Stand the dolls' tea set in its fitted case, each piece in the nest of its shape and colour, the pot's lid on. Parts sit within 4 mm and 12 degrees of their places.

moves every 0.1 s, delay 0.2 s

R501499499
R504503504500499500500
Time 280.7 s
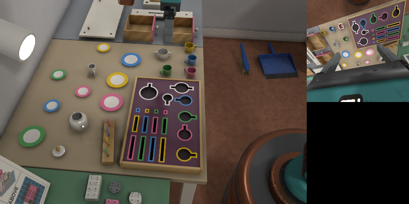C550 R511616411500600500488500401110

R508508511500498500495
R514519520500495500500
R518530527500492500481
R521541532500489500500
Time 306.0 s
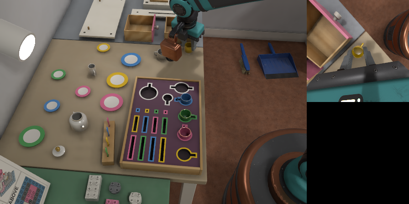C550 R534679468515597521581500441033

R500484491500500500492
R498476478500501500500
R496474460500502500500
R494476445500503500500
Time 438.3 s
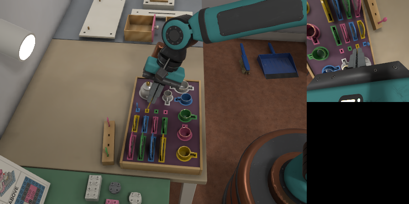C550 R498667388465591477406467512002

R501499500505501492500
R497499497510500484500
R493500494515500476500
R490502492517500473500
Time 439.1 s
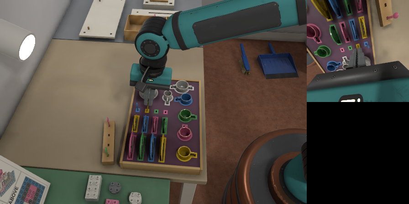C550 R496668387493600496401493509002

hold
hold
R500505499501500497500
R499510498502500495500
R499512498
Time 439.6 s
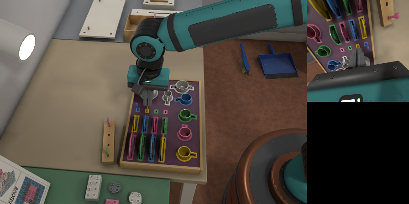C550 R495668387495600498401496509002

R499509498
R500505499501500499500
R501502499500500500512
R501500499
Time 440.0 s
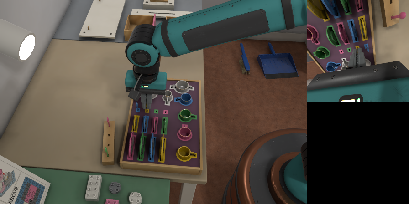C550 R495671386500600500400500509002

hold
hold
R501497500
R500486500
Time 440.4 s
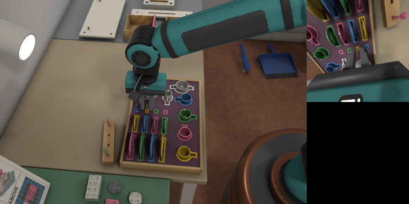C550 R495672386500600500400500509014

R499475497
R490467485500498500500
R480467470500496500503
R470476456500494500500
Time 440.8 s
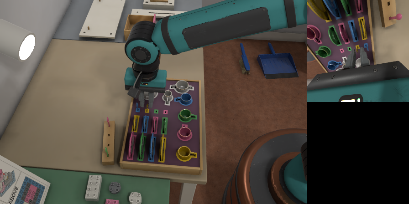C550 R494666385500600500400500509014

R464485447500494500500
R461493443500494500500
R460499442500494500500
R461505443500494500500
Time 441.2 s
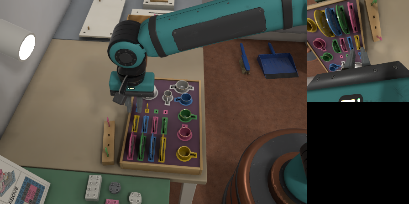C550 R485660372500600500400500503017

R464509446499494501500
R470513456499495501500
R478514467499496501500
R487510480
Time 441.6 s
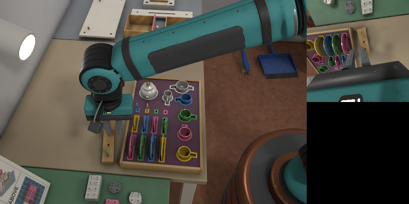C550 R472662352500600500400500496017

hold
R499501497
hold
R500500500500500500500
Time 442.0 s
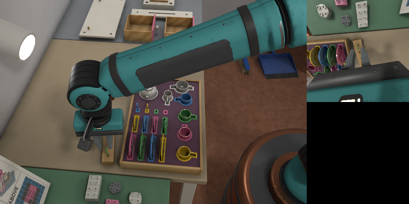C550 R468665347500600500400500494017

hold
R501504501
R502513501500499500500
R502519502
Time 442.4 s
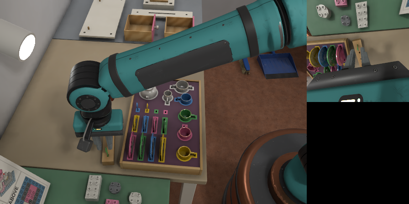C550 R468666347500600500400500494017

R501519501
R501513501
hold
hold
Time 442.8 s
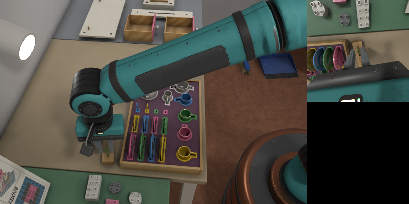C550 R468671348500600500400500493017

R501500500
R501499500500500500483
hold
hold
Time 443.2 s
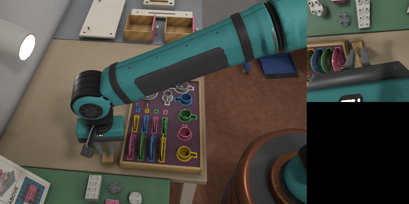C550 R468672348500600500400500493007

hold
R501497500
R501487500
R501474501
R504458504498501502500
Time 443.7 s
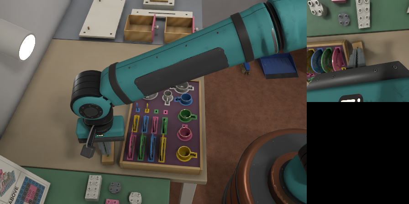C550 R468672347500600500400500493002

R509448509497501504500
R519448520494502506500
R529455530493503508500
R537469539492504510500
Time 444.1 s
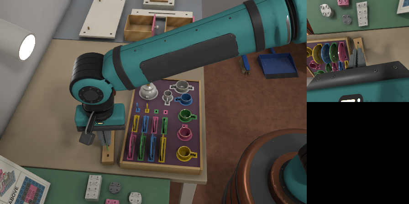C550 R470660349497600498400497494002

R542483544492505511500
R544496547492505511500
R545505548492505510500
R545513547493505510500
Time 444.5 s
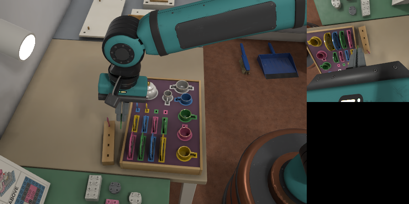C550 R483650363485598488401485500002

R545518546493506510500
R543522543494506510500
R539525540494506510500
R530526531496504507500
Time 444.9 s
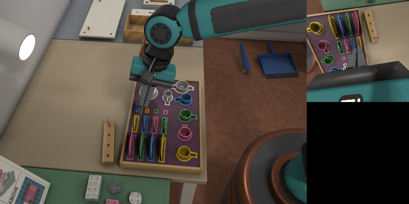C550 R495655377475595481403475506002

R521525521497503505500
R512517511
R506509505
hold
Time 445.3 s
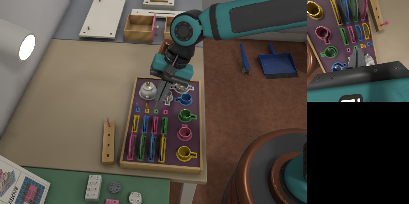C550 R504663386466591477406468512002

hold
hold
R501503500
R501506500
R501507500
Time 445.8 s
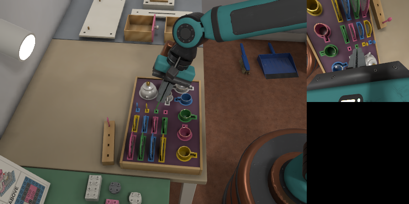C550 R505665387466591477406468513002

R501505501
R502502502
R504501503
R505501503
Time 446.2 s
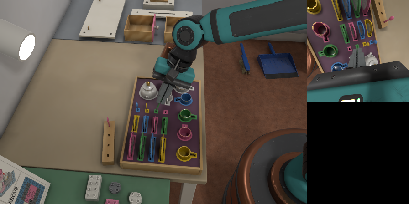C550 R505667387466591477406468513002

R505501503502500498500
R502500500506500492500
R498499498510500484500
R493500494515500477500
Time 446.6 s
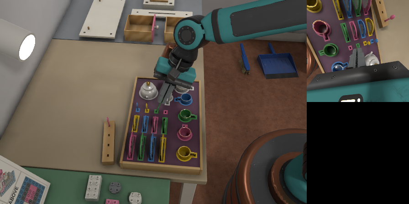C550 R506667388466591478406468512002

R490502493517500473500
R492502494514500479500
hold
R499498498
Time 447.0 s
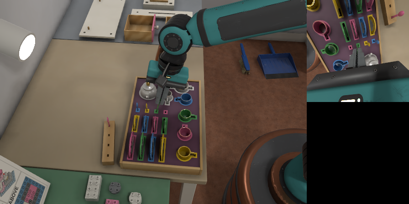C550 R504667387489599493401489509002

hold
hold
hold
hold
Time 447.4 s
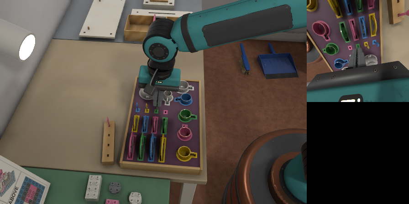C550 R503668386495600498401495509002

R499505499501500497500
R498510498502500495500
R498512498
R500510498
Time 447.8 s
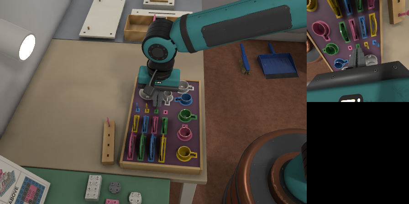C550 R502669386498600499400498509002

hold
R501502499500500500512
hold
hold
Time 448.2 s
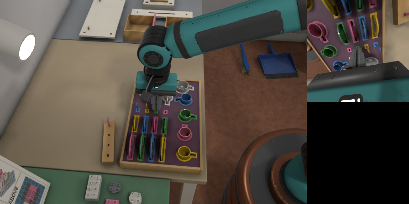C550 R502672386500600500400500509002

hold
R501497500
R500486500
R497473499
